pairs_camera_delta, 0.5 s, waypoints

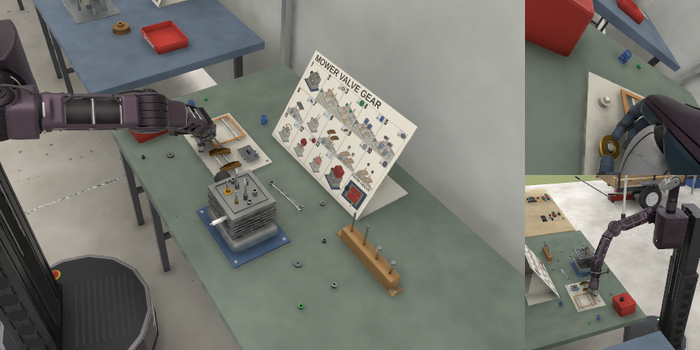R -188 -90 1615, 0 71 70, -1 -70 71, 11, tips 14 22 90, 15 54 91, 5 37 60, -8 34 53, -18 33 48. Base. Camera 1080, 1 -71 -70

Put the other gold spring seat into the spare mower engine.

position x=+0 y=-9 z=-9 grip=-4 thumb thumb_x=+0 thumb_y=+3 thumb_z=+0 index index_x=+0 index_y=-3 index_z=-1 middle middle_x=+0 middle_y=+0 middle_z=-3 ring ring_x=+0 ring_y=+0 ring_z=-3 little little_x=+0 little_y=+0 little_z=-2 | base forward=+0 left=+0 turn_left=+0.0
